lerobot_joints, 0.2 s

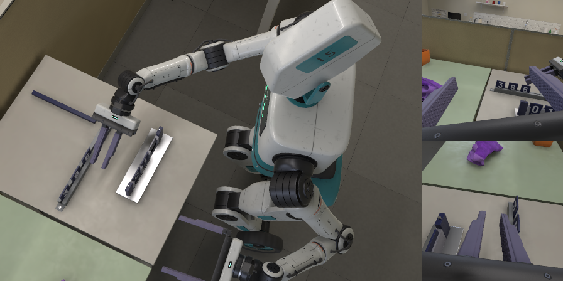R joints 54 -6 -42 63 -118 61 -37, 581 198 126, 21 80 -57, 97 -25 0, 26. L joints -42 4 71 143 108 -55 147, 311 415 250, 99 -15 -7, -13 -95 28, 128. Torso joints 262. Base. Camera 317 630 1585, -3 -36 -93, -98 -17 10
{"right_j1.pos": 53.5, "right_j2.pos": -6.0, "right_j3.pos": -41.8, "right_j4.pos": 63.5, "right_j5.pos": -118.0, "right_j6.pos": 61.2, "right_j7.pos": -36.5, "right_grip.pos": 20, "left_j1.pos": -41.7, "left_j2.pos": 4.4, "left_j3.pos": 71.3, "left_j4.pos": 142.5, "left_j5.pos": 108.0, "left_j6.pos": -54.6, "left_j7.pos": 147.2, "left_grip.pos": 100, "t1.pos": 262.0, "forward.pos": 0.0, "left.pos": 0.0, "turn_left.pos": 0.0}

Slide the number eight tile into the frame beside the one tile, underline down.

{"right_j1.pos": 53.3, "right_j2.pos": -5.1, "right_j3.pos": -41.7, "right_j4.pos": 64.3, "right_j5.pos": -118.0, "right_j6.pos": 61.4, "right_j7.pos": -36.1, "right_grip.pos": 20, "left_j1.pos": -42.1, "left_j2.pos": 3.7, "left_j3.pos": 72.5, "left_j4.pos": 142.2, "left_j5.pos": 109.2, "left_j6.pos": -55.2, "left_j7.pos": 146.5, "left_grip.pos": 100, "t1.pos": 262.0, "forward.pos": 0.0, "left.pos": 0.0, "turn_left.pos": 1.2}
